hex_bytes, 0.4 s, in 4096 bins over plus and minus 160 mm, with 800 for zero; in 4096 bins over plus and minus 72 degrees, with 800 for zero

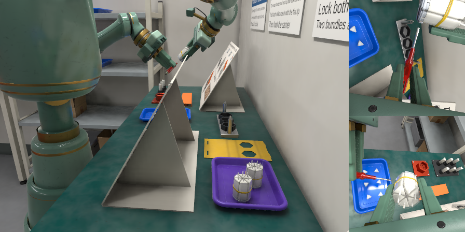R 45 108 1021, -57 68 46, 10 -49 86, 36. L -14 145 952, 71 69 -14, 57 -68 -46, 12. Base. Camera 360, 0 33 94, 100 1 0

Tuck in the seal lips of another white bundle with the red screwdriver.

8037FE7F67FA7F6761C268027FF7F6800800800FFF800800800
